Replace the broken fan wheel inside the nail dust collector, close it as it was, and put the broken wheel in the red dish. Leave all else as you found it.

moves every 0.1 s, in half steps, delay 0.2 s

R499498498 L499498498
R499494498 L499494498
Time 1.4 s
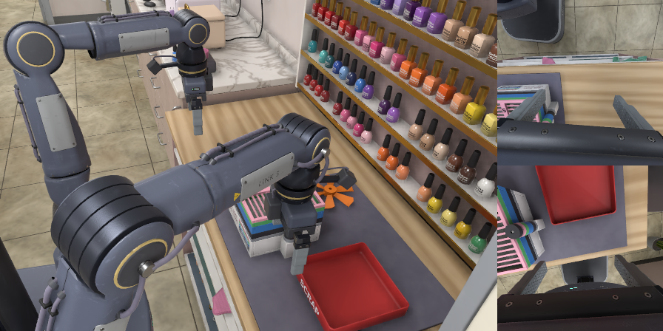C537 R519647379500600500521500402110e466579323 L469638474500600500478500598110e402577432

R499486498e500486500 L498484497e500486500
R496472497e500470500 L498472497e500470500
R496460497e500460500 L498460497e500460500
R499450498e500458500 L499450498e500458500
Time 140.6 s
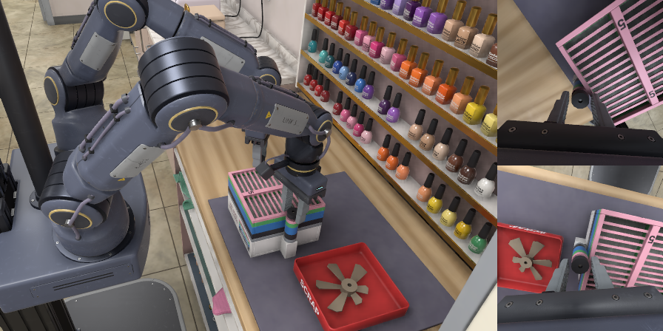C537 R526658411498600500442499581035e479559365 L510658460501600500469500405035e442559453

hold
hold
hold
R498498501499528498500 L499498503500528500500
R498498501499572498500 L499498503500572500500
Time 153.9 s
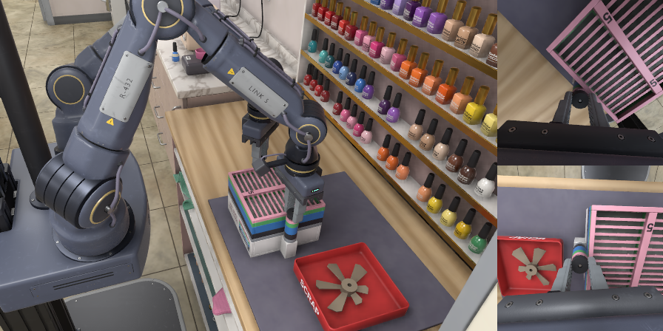C537 R526659411499600500456499590025e465551415 L510659460501600500453500412025e457573511

R497498499500500500538 L497500499500500500535
hold
R498500501
L497498499
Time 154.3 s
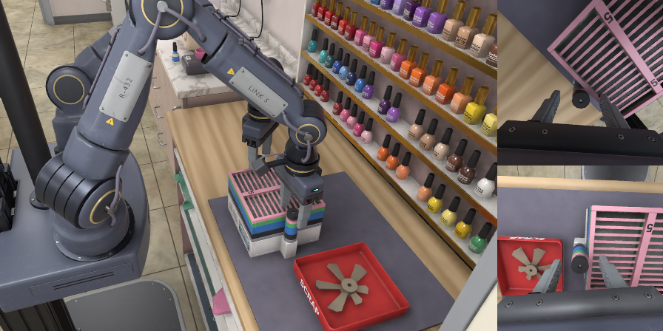C537 R526658411499600500456499590065e465551415 L510659460501600500453500412065e457573512

hold
hold
R497488499 L497488499
R497468499 L497470499
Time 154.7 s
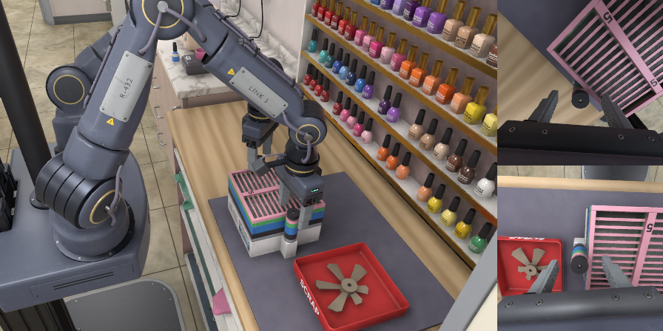C537 R526659412499600500456499590070e465551415 L510659460501600500453500412070e457573511

R496444497500496500500 L494446501500496500500
R493422495500488500500 L489422501500488500500
R481420486500470500500 L476420502500468500500
R464434472500440500500 L455434502500440500500
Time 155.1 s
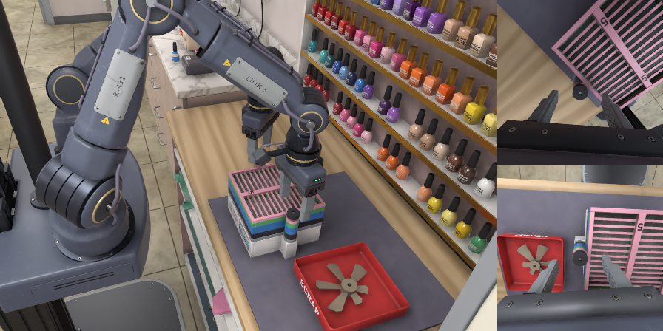C537 R526650411499600500454499589070e462548413 L509650460501600500455500411070e455570511

R455458464500418500500 L441458501501418502500
R450474459500408500500 L435474502501408502500
R451484461498412501500 L437484503500412500500
R453486460498414501500 L438486505500412500500
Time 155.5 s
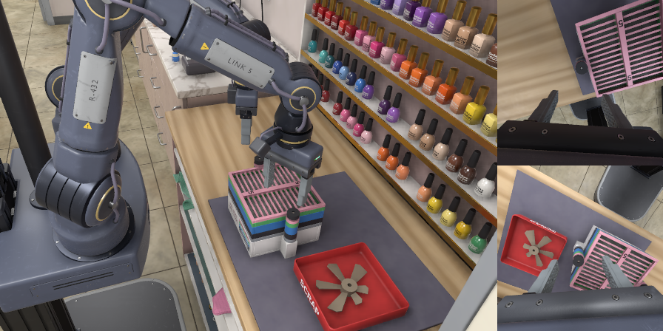C537 R518638405499600500418499558070e452541399 L499638460501600500502500400070e444560511

R458488466500426500500 L446488502500424500500
R469492476500444500500 L462492501501446502500
R481494486498466501500 L475494500501466502500
R493496495498486501500 L488498502500484500500
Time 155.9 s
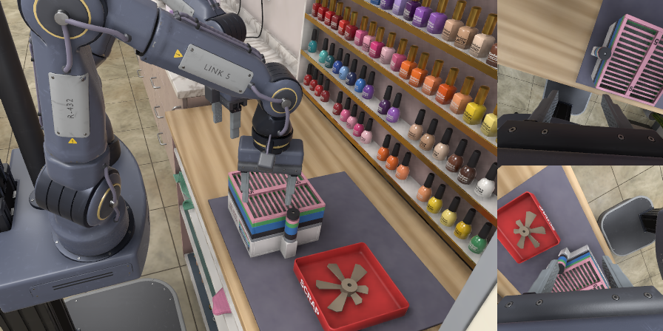C537 R509635397500600500400500502070e444539380 L487635461501600500558500419070e433551510

hold
hold
R497500499
hold
